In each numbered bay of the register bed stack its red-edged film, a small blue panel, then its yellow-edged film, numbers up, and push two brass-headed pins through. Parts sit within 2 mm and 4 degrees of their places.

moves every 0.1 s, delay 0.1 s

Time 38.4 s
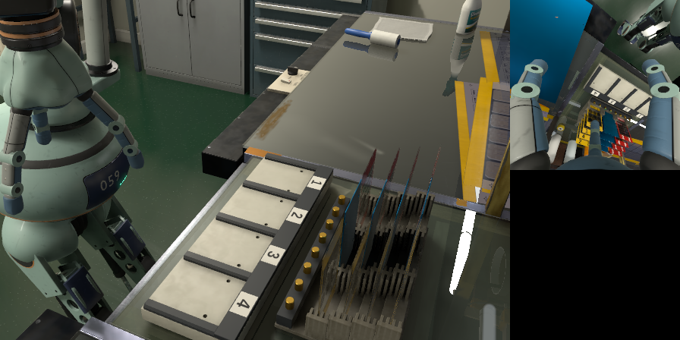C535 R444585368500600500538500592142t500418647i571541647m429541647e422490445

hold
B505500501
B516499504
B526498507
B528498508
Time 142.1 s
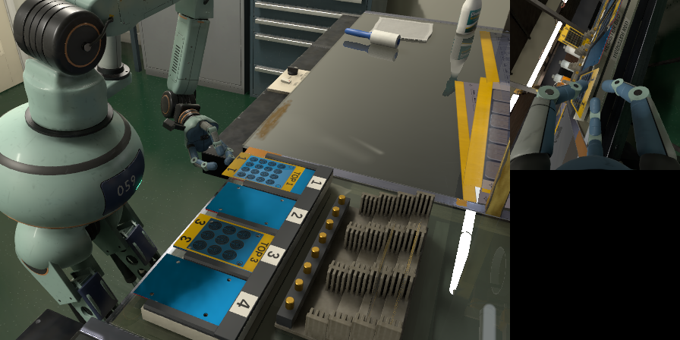C535 R482656480548509413495600508026t500479647i518510647m482511646e467565539

R511495491
R515499491
R516500492
R513500494
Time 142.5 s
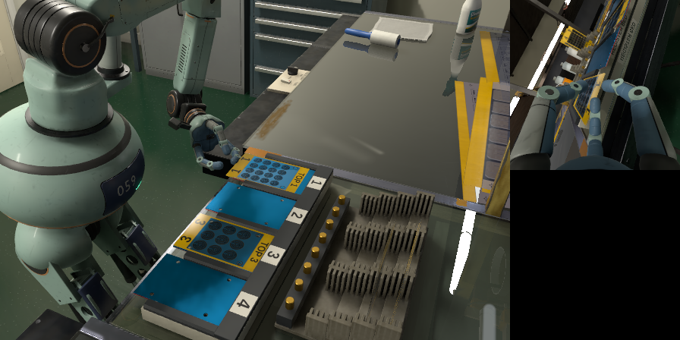C535 R488654477547509412496600507026t500479647i518510647m482511646e473564534

R508500496
hold
Rm499500501
hold
Rm498500501
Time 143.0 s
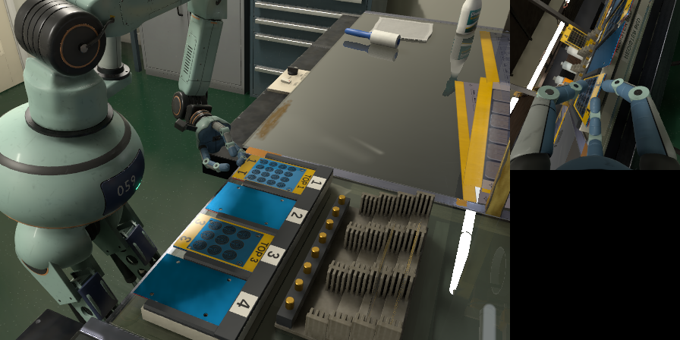C535 R490654476547509412496600507025t500479647i518510647m483510646e475564532

R500499500
R495495502502501498500
R490490502504504496500
R493482496508509493500
R501474487511515490500
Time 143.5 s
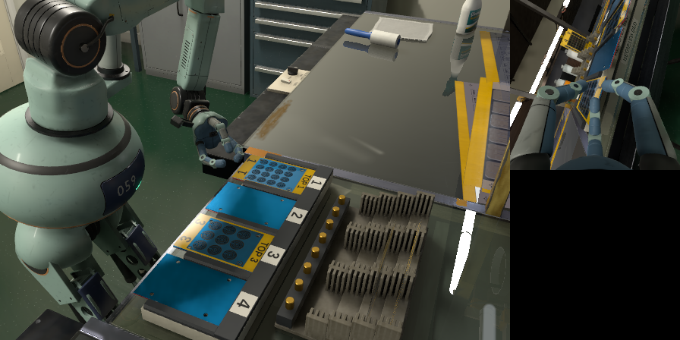C535 R487650475542512410503599514026t500479647i518510647m482510647e474557531

R514470473513521487500m501500500
R524470462514525485500
R530472455513526484500
R533475452512525484500
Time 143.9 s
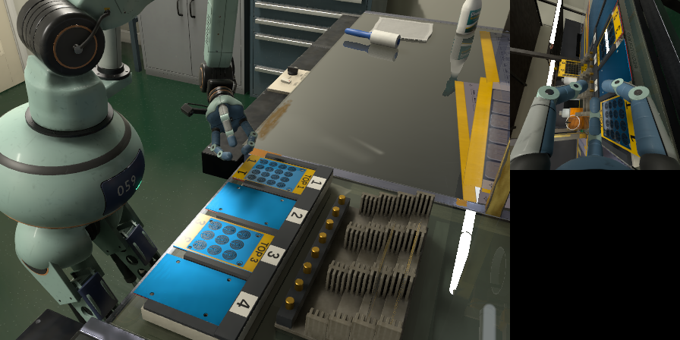C535 R495637460513525404531591528025t500479647i518510647m482510647e485536507

R534476451511523484500
R535476449511523483500
R535477447510522483500
R535478445510521483500
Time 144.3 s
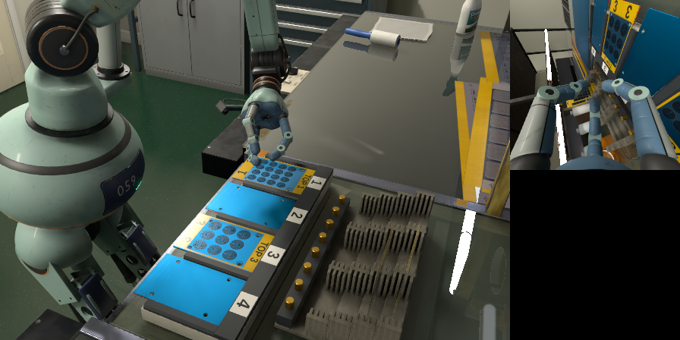C535 R509628437487541410562574525025t500479647i518510647m483510647e487522479

R534478446510519482500
R533478446510518481500
R533478445510518480500
R533479444510517480500
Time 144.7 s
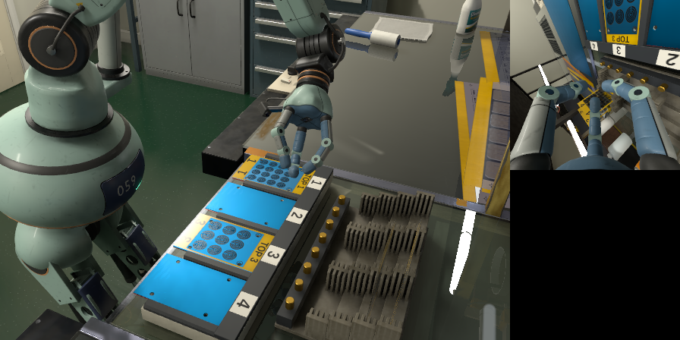C535 R523618413476560423586550513025t500479647i518510647m483510647e482515459

R532480445509516480500
R530481445509517479500
R528483446510516478500
R526485450509515478500
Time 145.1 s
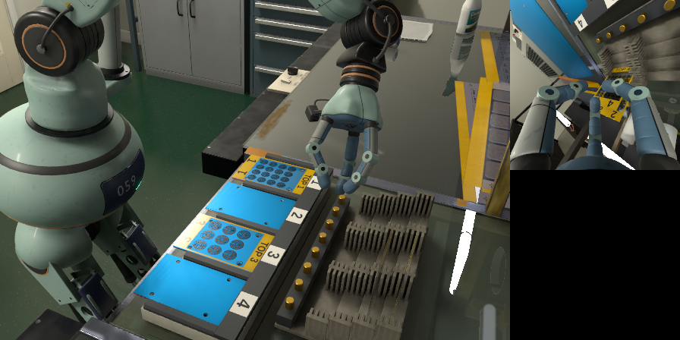C535 R537610387482579441598516491025t500479647i518510647m483510647e479514445

R523489456509515479500
R519494465508513481500
R514499473508511484500
R510502481507510487500
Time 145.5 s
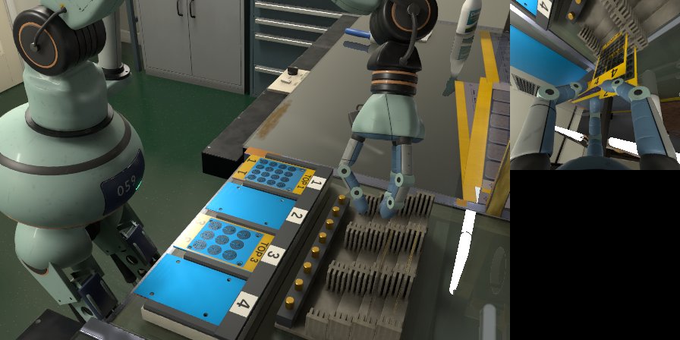C535 R544608374492588453596495474025t500479647i518510647m483510647e478516435

R507503488506508490500
R505504494504506493500
R502503498502503496500
R500502500
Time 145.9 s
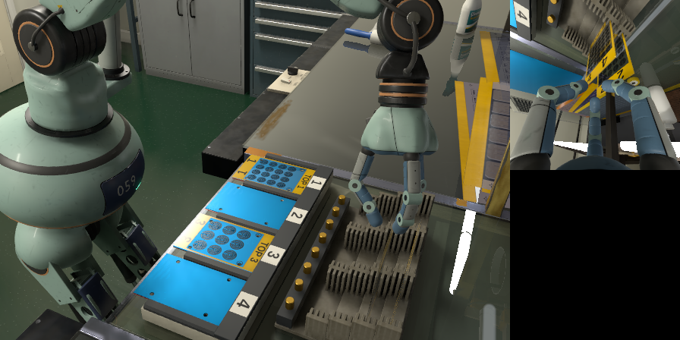C535 R546609370498591459592486464025t500479647i518510647m483510647e477517432

hold
hold
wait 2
R500512500500500501500t500505500i495497500m504497500
R500523501
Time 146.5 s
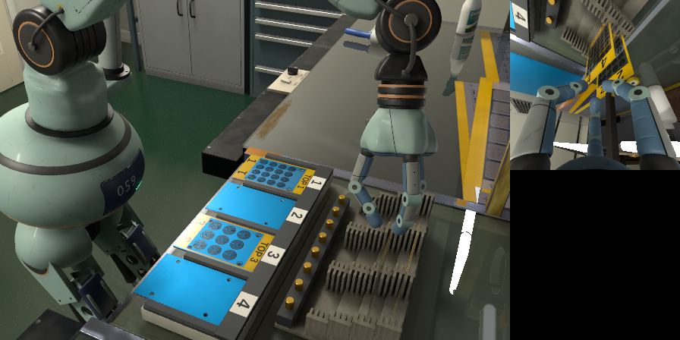C535 R546610370498591459592486464025t500479647i518510647m483510647e478518431

R501523500t500505500m505497500
R501517500t500505500i495497500m505497500
R500511500t500505500i495497500m505498500
R500506500t500505500i495497500m505497500
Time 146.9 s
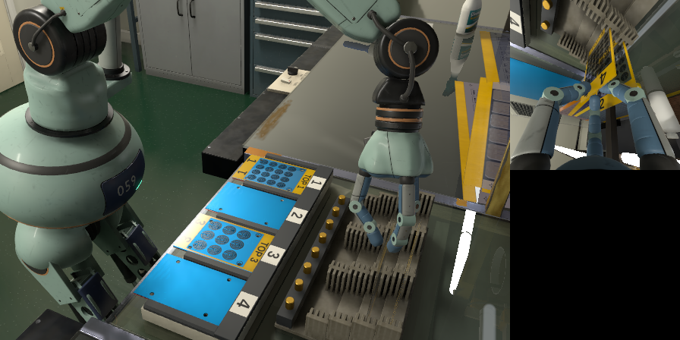C535 R547619370497591459592487464010t500487647i511506647m489506647e480521430

R500503500t500505500i495497500m505497500
Rt500505500i495497500m505497500
Rt500500499i495497499m505497499
Rt500506496i492495494m509495494
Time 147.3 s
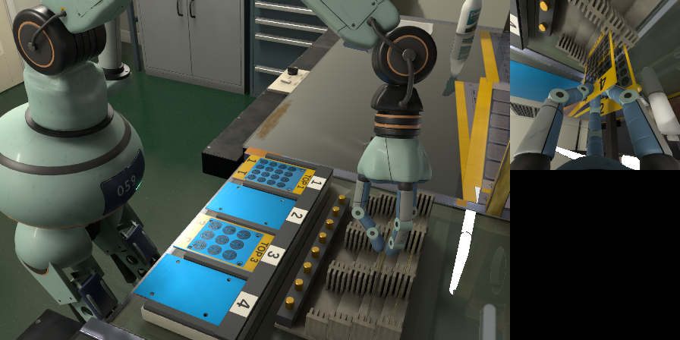C535 R547620370498591459592487464003t500490647i508505648m492505648e481521430

Rt500513492i484490488m516490488
R500498500501500501500t500518490i479488483m521488483
R500490500501501502500
R500480500502502503500i480488485
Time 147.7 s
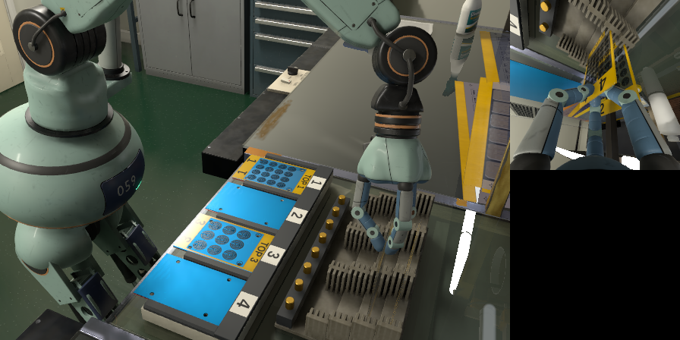C535 R546619371496592460593488464000t500491646i506504646m495504646e481521430

R500470500503503505500
R499466500504504506500
R491473501510509502500m519488485
R481484502517516496500
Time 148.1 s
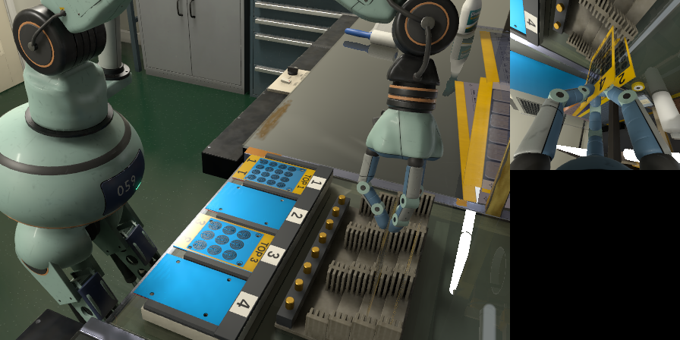C535 R546607371488593466591496458000t500492646i506504646m495504646e479521429

R469494504523521493500
R459501505527525493500
R455509505528526494500
R453515505528525494500
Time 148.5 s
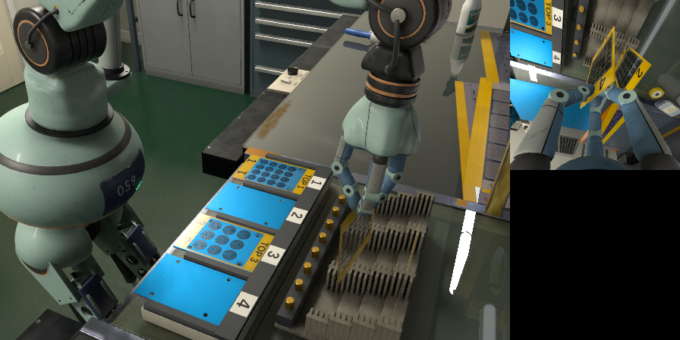C535 R531605374493600503572508431000t500492646i506504646m495504646e470516421

R452520506528525495500
R450522506528526495500
R450524507527526495500
R450525508526526495500
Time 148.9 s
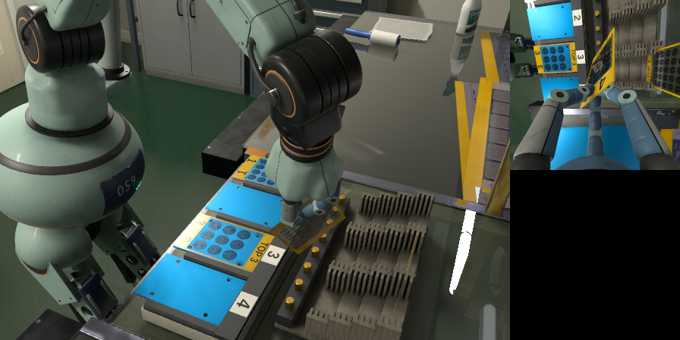C535 R511614378510590543545534417000t500492646i506504646m495504646e459515410

R450525509526525495500
R450525509525525495500
R450526510524527495500
R451527512524527494500
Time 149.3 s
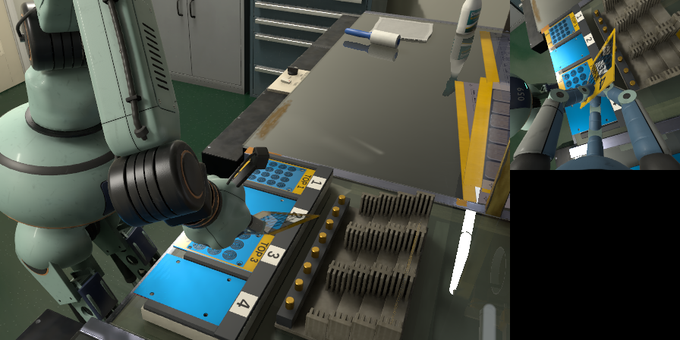C535 R491624383539567564517562424000t500492646i506504646m495504646e446520397

R452527513524527494500
R453526513523528494500
R454525514522529494500
R456525516521530494500
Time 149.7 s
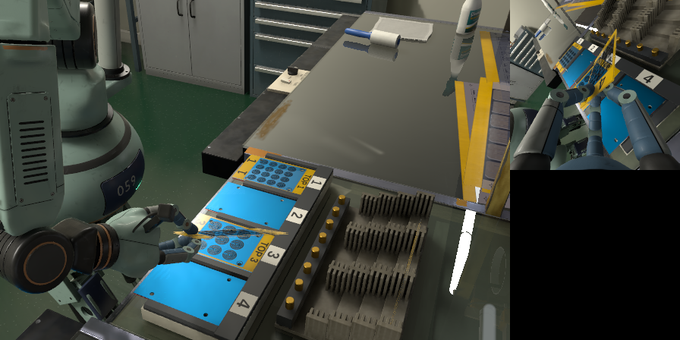C535 R471634389571539558497585448000t500492646i506504646m495504646e428532382

R462523515520530494500
R466522514519530494500
R473519512517527494500
R479516511515524494500
